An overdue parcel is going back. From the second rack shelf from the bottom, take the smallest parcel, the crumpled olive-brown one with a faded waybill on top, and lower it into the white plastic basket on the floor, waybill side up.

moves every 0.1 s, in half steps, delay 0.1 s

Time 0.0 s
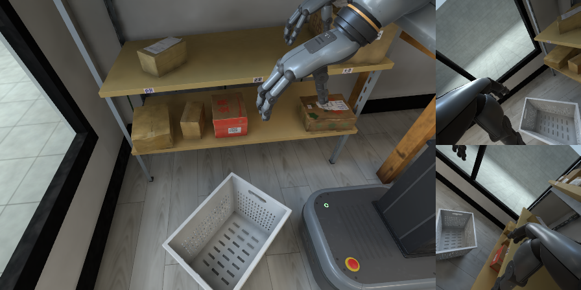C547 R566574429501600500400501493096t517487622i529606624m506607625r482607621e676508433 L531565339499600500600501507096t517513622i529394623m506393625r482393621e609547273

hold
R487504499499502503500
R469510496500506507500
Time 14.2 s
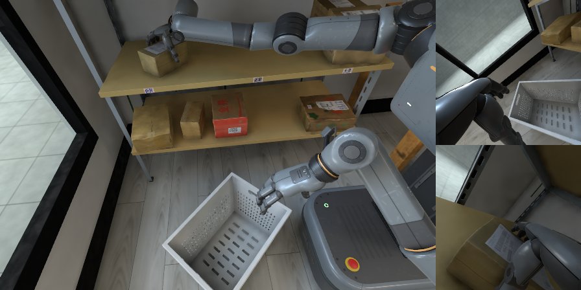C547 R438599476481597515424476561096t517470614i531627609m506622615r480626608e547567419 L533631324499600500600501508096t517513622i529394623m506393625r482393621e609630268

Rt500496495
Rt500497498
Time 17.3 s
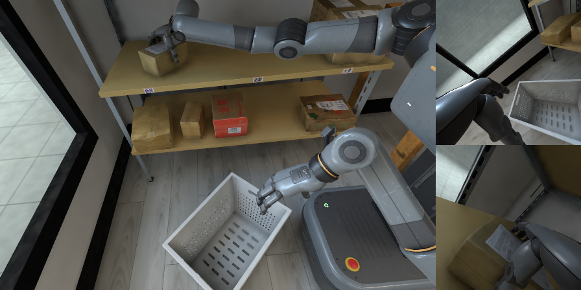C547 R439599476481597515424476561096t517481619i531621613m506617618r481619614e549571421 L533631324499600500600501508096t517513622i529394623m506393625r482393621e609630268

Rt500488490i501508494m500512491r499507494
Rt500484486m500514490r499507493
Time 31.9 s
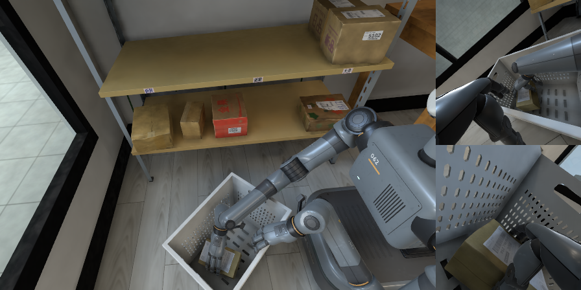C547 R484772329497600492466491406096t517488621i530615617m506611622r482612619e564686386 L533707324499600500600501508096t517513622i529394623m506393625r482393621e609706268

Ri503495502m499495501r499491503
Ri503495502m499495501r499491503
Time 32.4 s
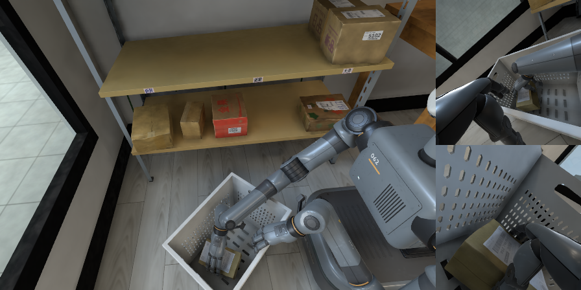C547 R484772329497600492466491406096t517488621i530615617m506612622r482612619e564686386 L533707324499600500600501508096t517513622i529394623m506393625r482393621e609706268

R500502500i503495502m499495501r499491503e499504503 L500504500
R500504500i503495502m499495501r499491503e499506503 L500506500
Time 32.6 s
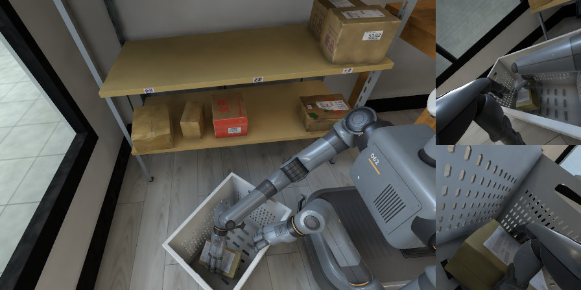C547 R484772329497600492466491406096t517488621i530615617m506611622r482612619e564686386 L533707324500600500600501508096t517513622i529394623m506393625r482393621e609706268

R498504501i503495502m499495501r499491503e499508503 L500506500
R500504500i503495502m499495501r499490503e500508500 L500506500
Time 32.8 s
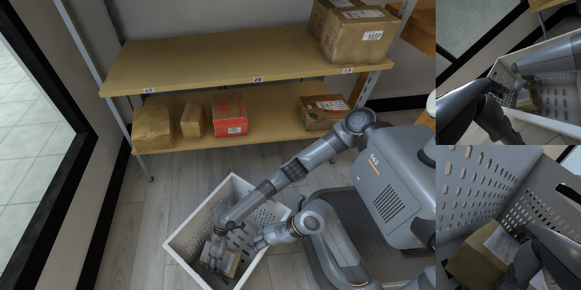C547 R484773329497600492466491406096t517488621i530615617m506612622r482612619e564687386 L533708324500600500600500508096t517513622i529394623m506393625r482393621e609707268

R500506500i503495502m499495501r499490503e500508500 L500508500
R500508500i503495502m499495501r499490503e500508500 L502510499
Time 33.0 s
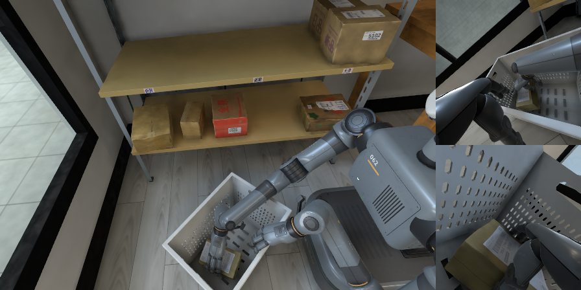C547 R484774329497600492466491406096t517488621i530615617m506612622r482612619e564687386 L533709324499600500600501508096t517513622i529394623m506393625r482393621e609707268

R498508501i503495502m499495501r499491503e498510501 L502510499
R501498502i503495502m499495501r499491503e501500502 L500498500e500498500
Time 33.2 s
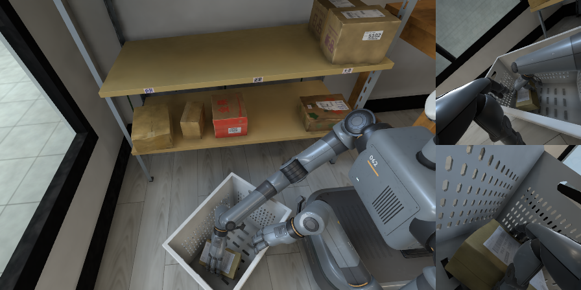C547 R484774329497600491466491406096t517488621i530615617m506612622r482612619e564688386 L533710324499600500600501508096t517513622i529394623m506393625r482393621e609708268

Ri503495502m499495501r499491503
R502498499i503495502m499495501r499490503
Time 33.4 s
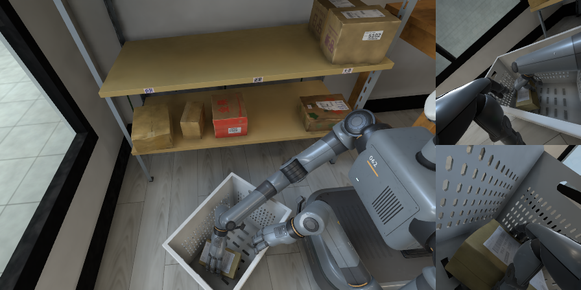C547 R484774329497600491466491406096t517488621i530616617m506612622r482612619e564689386 L533709324499600500600501508096t517513622i529394623m506393625r482393621e609709268

Ri503495502m499495501r499490503
Ri503495502m499495501r499490503
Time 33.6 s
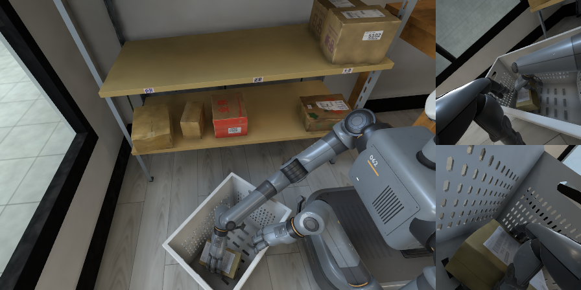C547 R484774329497600491466491406096t517488621i530615617m506612622r482612619e564688386 L533709324500600500600500508096t517513622i529394623m506393625r482393621e609708268

R500500500t499512502i502497501m499496500r499493502 L500498500
Rt500503501i501499500m500499500r500498501
Rt500499500i500501500m500501500r500501500
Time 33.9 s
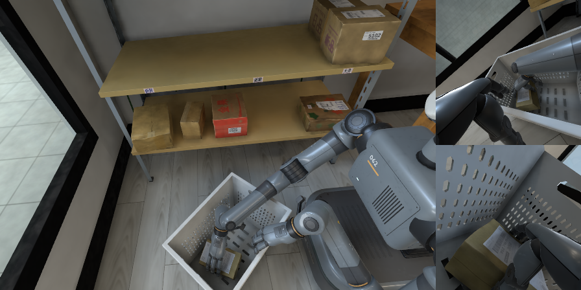C547 R484774329497600492466491406096t517488621i530616617m506612622r482612619e564688386 L533709324500600500600501508096t517513622i529394623m506393625r482393621e609708268

Rt500499499i500501499m500501499r500501499
Rt500499499i500502499m500502499r500502499
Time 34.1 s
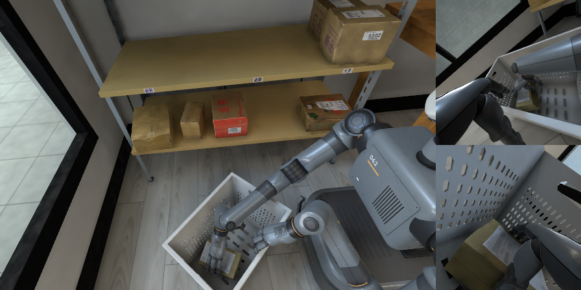C547 R484774329497600491466491406096t517486620i530617617m506613622r481613619e564688386 L533709324499600500600501508096t517513622i529394623m506393625r482393621e609708268

Rt500499499i500503498m500503498r500502498
Rt500491497i501507495m500508495r499508495
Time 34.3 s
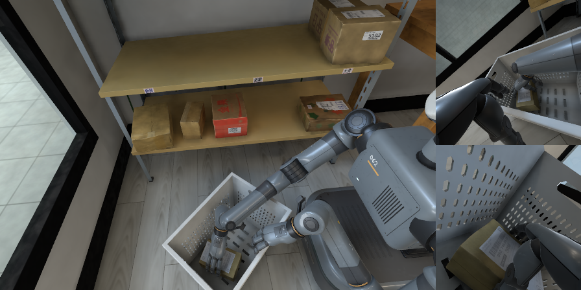C547 R484774329497600491466491406096t517486620i530618616m506614621r481614618e564688386 L533709324499600500600501508096t517513622i529394623m506393625r482393621e609708268

Rt500485494i501511491m500512491r499512491
Rt500481489m500515488r499514488
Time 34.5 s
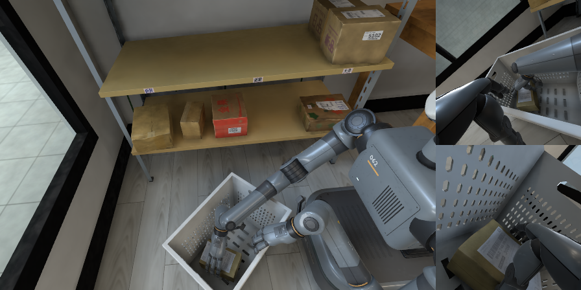C547 R484774329497600492466491406096t517481618i531622613m506618618r481618615e564688386 L533709324499600500600501508096t517513622i529394623m506393625r482393621e609708268

Ri501506495
Rr499506494
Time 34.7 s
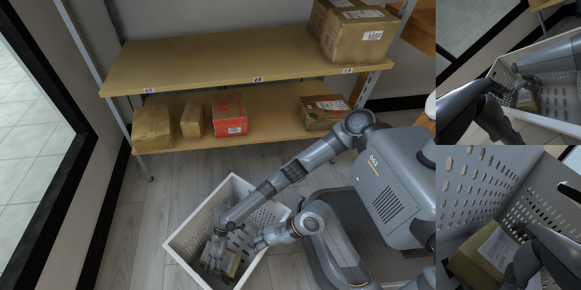C547 R484774329497600492466491406096t517468612i532628608m506628611r480627608e564688386 L533709324499600500600501508096t517513622i529394623m506393625r482393621e609708268

Rt500497496
Rr500501499
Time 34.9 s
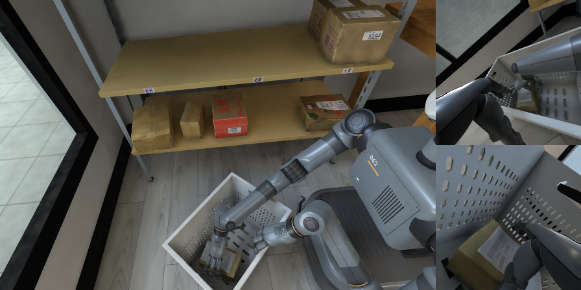C547 R484774329497600492466491406096t517464608i532629607m506631608r480631604e564688386 L533709324499600500600501508096t517513622i529394623m506393625r482393621e609708268

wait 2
R500498500
R500496500
R500494500
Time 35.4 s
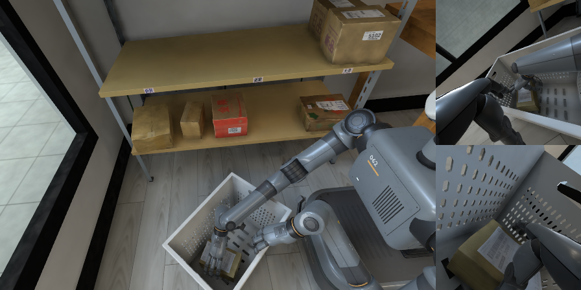C547 R484774329497600492466491406096t516464606i532629607m506631608r479631604e564688386 L533709324499600500600501508096t517513622i529394623m506393625r482393621e609708268

R500490500
R500476500
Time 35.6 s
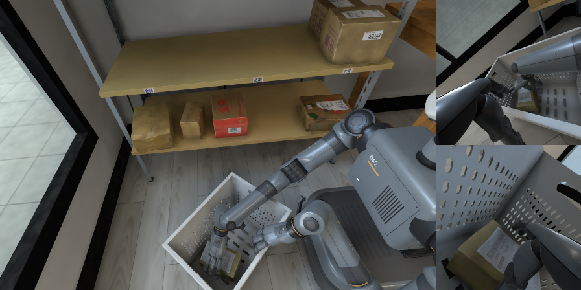C547 R484773329497600492466491406096t516464606i532629607m506631608r479631604e564688387 L533709324499600500600501508096t517513622i529394623m506393625r482393621e609708268

R500460500
R501438502
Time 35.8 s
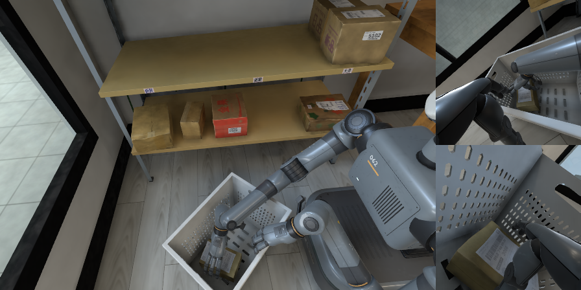C547 R484771329497600492466491406096t516464606i532629607m506631608r479631604e565689388 L533709324500600500600501508096t517513622i529394623m506393625r482393621e609708268

R501420502e507508551
R500404500e502500551
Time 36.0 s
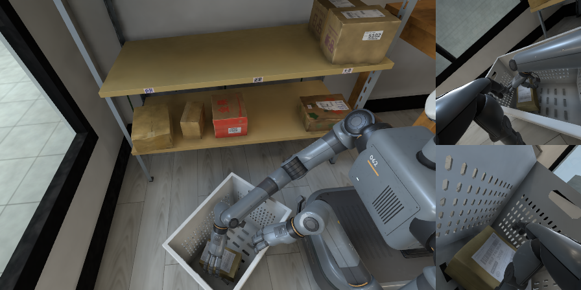C547 R484765329497600492466491406096t516464606i532629607m506631608r479631604e567691393 L533709324500600500600501508096t517513622i529394623m506393625r482393621e609708268

R502396499e498494542
R502392499
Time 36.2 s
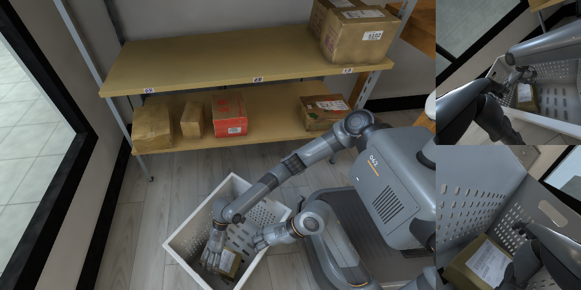C547 R484755329496600492466491407096t516464606i532630607m506631608r479631604e567691398 L533709324500600500600501508096t517513622i529394623m506393625r482393621e609708268

R500390500
R502390499
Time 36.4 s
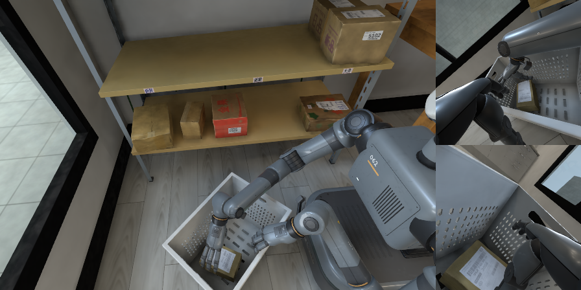C547 R484743329496600492466491407096t516464606i532630607m506631608r479631604e567691402 L533709324499600500600501508096t517513622i529394623m506393625r482393621e609708268

R501390502
R500390500
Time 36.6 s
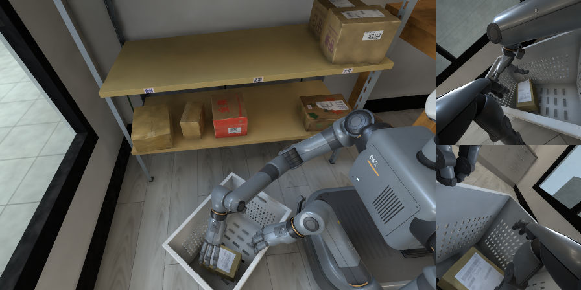C547 R484731329496600492466491407096t516464606i532630607m506631608r479631604e565689405 L533709324500600500600501508096t517513622i529394623m506393625r482393621e609708268

R500392500
R500402500
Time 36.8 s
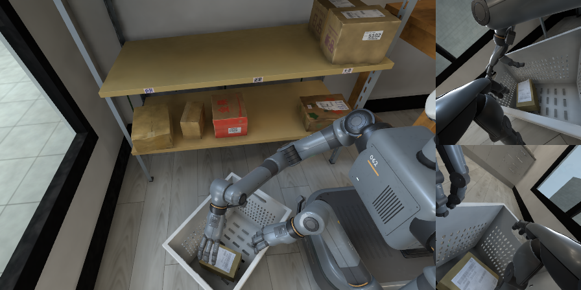C547 R484719329496600492466491407096t516464606i532630607m506631608r479631604e563687406 L533709324500600500600500508096t517513622i529394623m506393625r482393621e609708268

R500414500
R502432499
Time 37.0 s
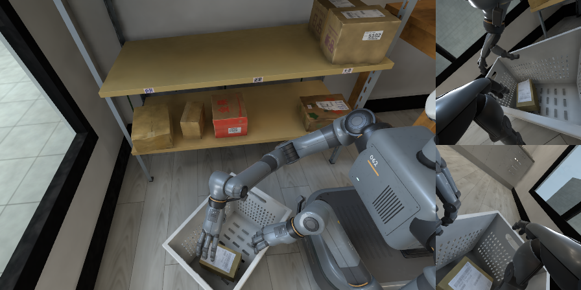C547 R484709329496600492466491407096t516464606i532630607m506631608r479631604e561684407 L533709324499600500600501508096t517513622i529394623m506393625r482393621e609708268

R500454500
R500476500
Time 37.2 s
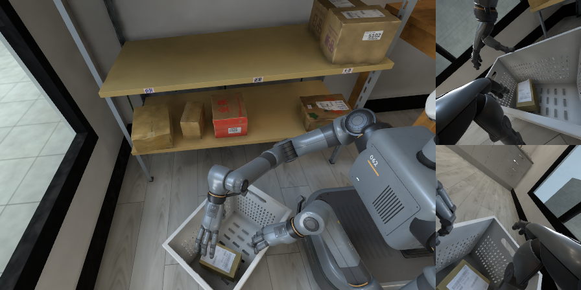C547 R484701329497600492466491407096t516464606i532630607m506631608r479631604e559681407 L533709324499600500600501508096t517513622i529394623m506393625r482393621e609708268

hold
hold
